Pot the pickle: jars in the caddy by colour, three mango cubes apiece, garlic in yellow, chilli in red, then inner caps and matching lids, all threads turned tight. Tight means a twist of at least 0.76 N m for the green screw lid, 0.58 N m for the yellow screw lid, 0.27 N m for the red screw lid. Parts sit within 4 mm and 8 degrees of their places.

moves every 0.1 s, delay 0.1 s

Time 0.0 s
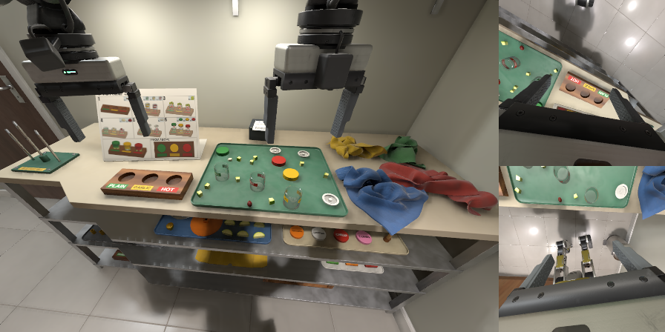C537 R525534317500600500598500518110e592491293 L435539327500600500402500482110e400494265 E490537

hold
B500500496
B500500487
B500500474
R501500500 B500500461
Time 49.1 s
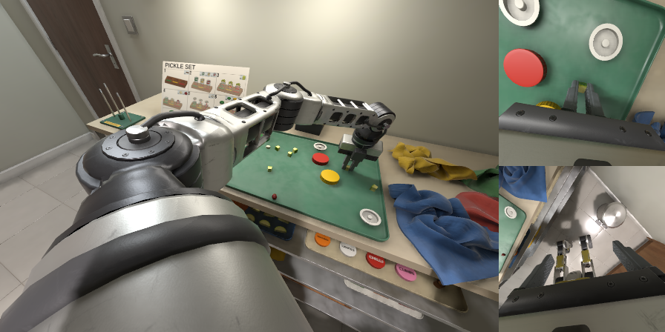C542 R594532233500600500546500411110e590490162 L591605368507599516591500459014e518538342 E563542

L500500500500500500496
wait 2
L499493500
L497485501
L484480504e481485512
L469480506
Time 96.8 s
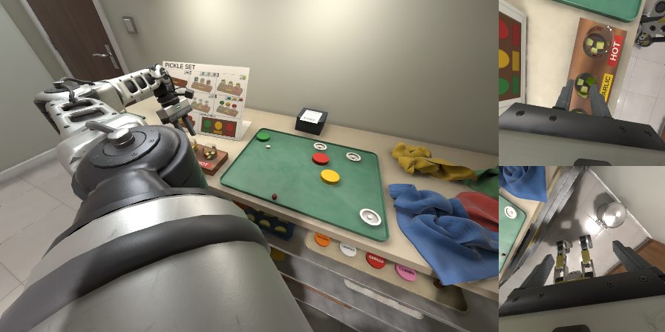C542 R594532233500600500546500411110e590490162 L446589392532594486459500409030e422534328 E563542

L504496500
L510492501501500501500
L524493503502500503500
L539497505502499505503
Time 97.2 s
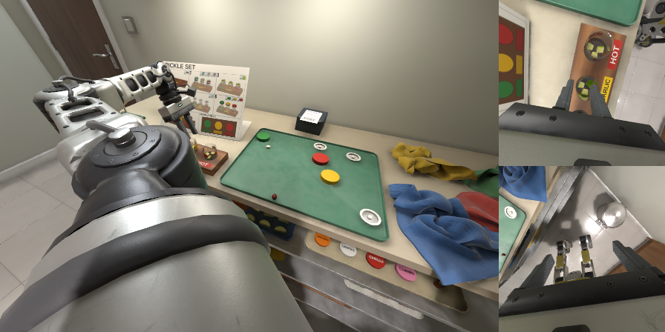C542 R594532233500600500546500411110e590490162 L449587392531594487459501409030e422533328 E563542

L551501506502498506500
L556503506503498507500
L558505506503498507500
L558507506503498507500
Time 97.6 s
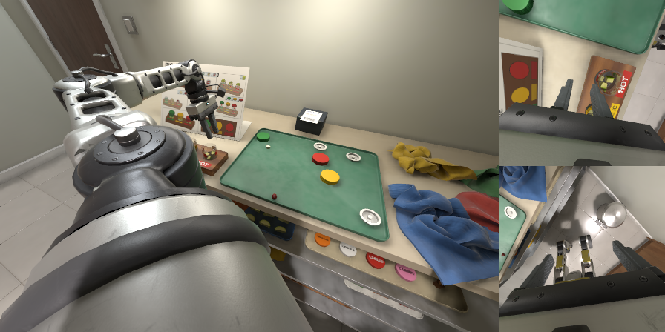C542 R594532233500600500546500411110e590490162 L471587395521597491461500408033e427531333 E563542

L557509506503498507500
L556509506503498507500
L556510506503498507500
L556511506503498507500
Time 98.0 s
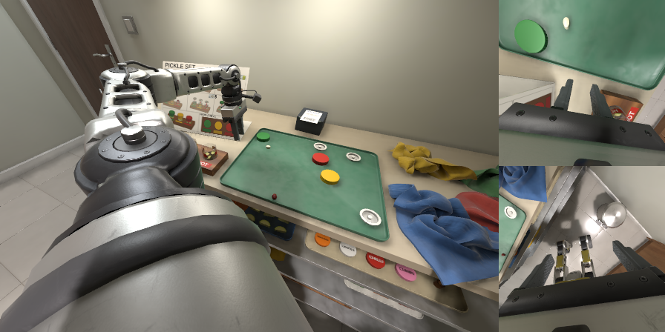C542 R594532233500600500546500411110e590490162 L495591397511599496464500407033e440530344 E563542

L553512506503499507500
L548512505503499506500e546502515
L534511503502499504500e534500509
L520509502e521500505
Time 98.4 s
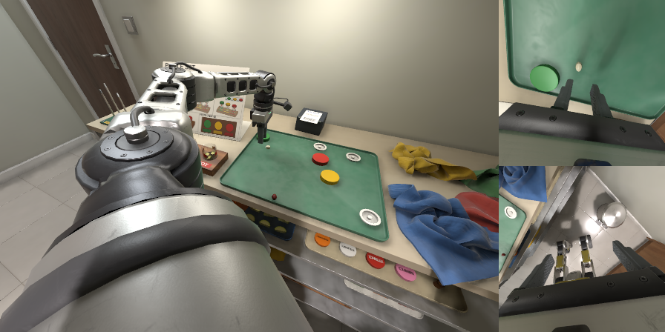C542 R594532233500600500546500411110e590490162 L517597400501600499466500406033e460532352 E563542

L508506502501500501500
hold
hold
hold
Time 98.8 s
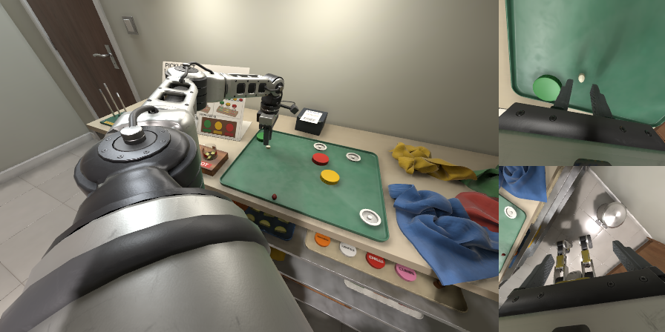C542 R594532233500600500546500411110e590490162 L520598400500600500466500406033e467532353 E563542

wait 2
L502504500500499500500
L503509500500498500500
L502514500500498500500
L501515501
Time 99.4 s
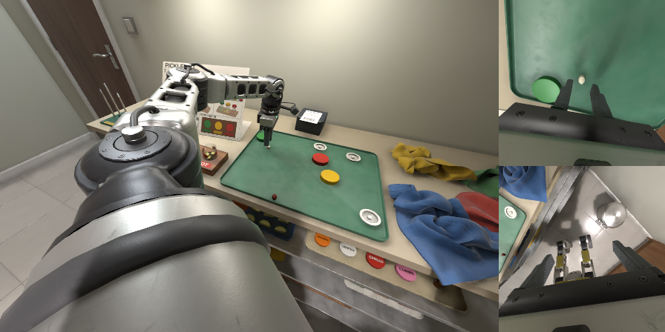C542 R594532233500600500546500411110e590490162 L521600400500600500468500405033e467532353 E563542

L501513501500499499500
L500511500
L500506500500500500500
hold
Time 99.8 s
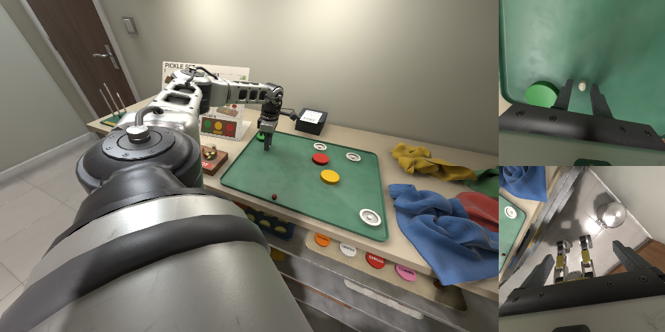C542 R594532233500600500546500411110e590490162 L521606400500600500469500405033e469534353 E563542

hold
L500500500500500500477
hold
hold
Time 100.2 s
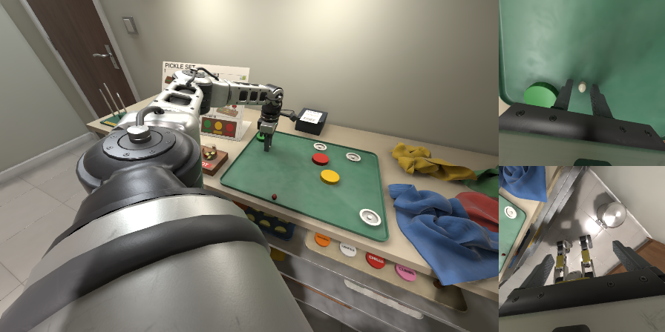C542 R594532233500600500546500411110e590490162 L521606400500600500469500405022e469534354 E563542

hold
hold
L500500500500500500497
L500500500500500500506
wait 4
L499493500
L497486499
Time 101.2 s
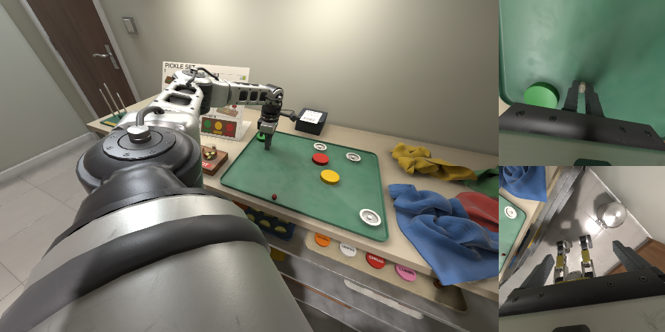C542 R594532233500600500546500411110e590490162 L521606400500600500469500405013e469534353 E563542

L486481497
L472480495500501500500
L457480492500502500500
L448480490500502500500
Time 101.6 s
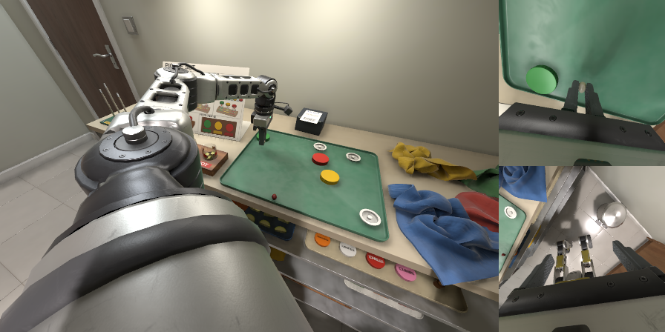C542 R594532233500600500546500411110e590490162 L513598399500600501468501405013e461532352 E563542

L443481489499502500500
L442483489499503500500
L442484489e457502474
Re500503501 L442485489500502501500e461505472
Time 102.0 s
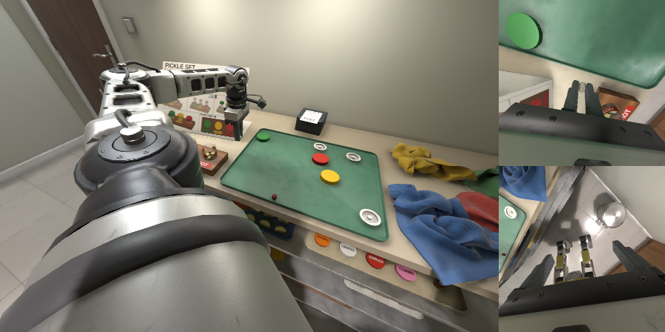C542 R594532233500600500546500411110e590490162 L488590394501600501464501407013e440530344 E563542

L441487489499503501500e465505470
L441489489499503500500
L441492489500502500500
L442495490500502501500
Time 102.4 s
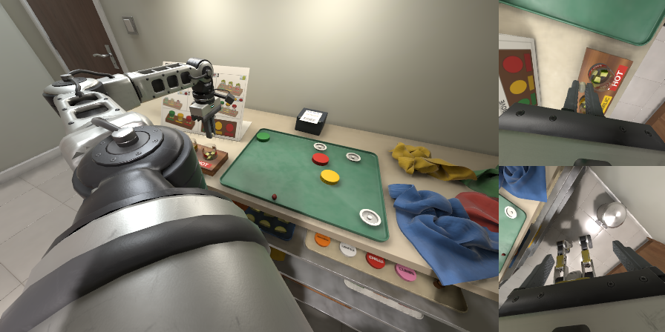C542 R594532233500600500546500411110e591490162 L463585389501600500461501408013e425532331 E563542

L451501491e481501474
L462508493500501500500e487504481
L478513496500501500500e493505489
L491514499
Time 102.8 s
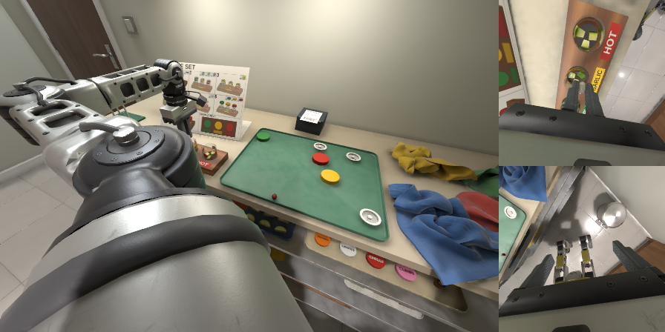C542 R594532233500600500546500411110e591490162 L444586386500600500459501409013e416532320 E563542

L499509500
hold
hold
hold
hold
